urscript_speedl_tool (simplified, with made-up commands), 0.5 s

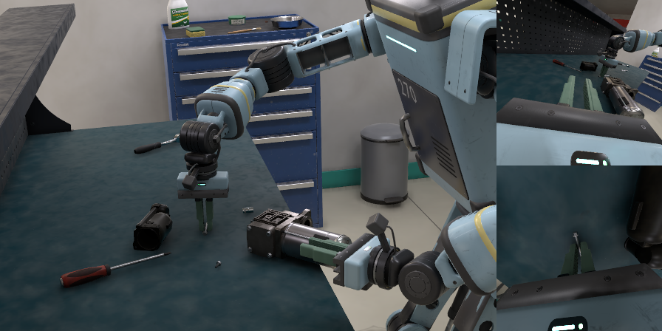R -133 683 1490, -1 100 -3, -100 -1 4, 7. L 79 557 1101, -81 0 59, 59 1 81, 18. Base. Camera 697, -2 34 94, 100 5 0

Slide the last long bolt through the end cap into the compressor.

right: speedl(in_tool([0.012, -0.010, -0.066, -0.04, 0.01, -0.09]), a=5)
right: rq_move(255)
left: speedl(in_tool([0.009, 0.071, 0.065, 0.02, 0.00, 0.00]), a=5)
left: rq_move(207)
set_base([0.000, 0.000, 0.000])
